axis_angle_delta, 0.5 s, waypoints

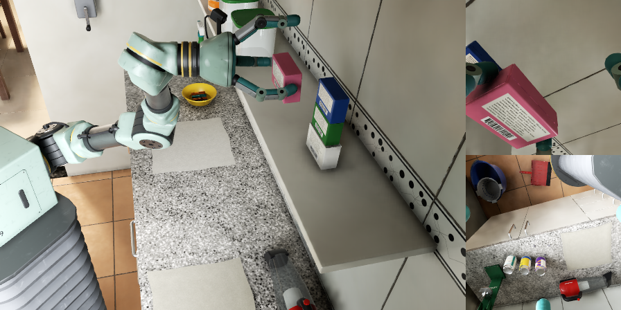R 302 -218 1501, 0 0 -100, 0 100 0, 142, tips 0 -82 147, 71 41 147, -71 41 147. L 657 304 1721, 82 58 -2, 2 1 100, 103, tips 0 71 147, 48 -28 147, -46 -26 147. Camera 921 -308 2069, -39 65 -65, 85 53 3

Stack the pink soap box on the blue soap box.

right position: 0.0 0.1 0.0
left position: 4.2 6.8 -0.3; rotation: 0.02 -1.00 -0.06 0.6; gripper: 8.8; thumb: 0.0 0.0 0.0; index: -1.5 0.4 -0.1; middle: 1.5 0.3 -0.1
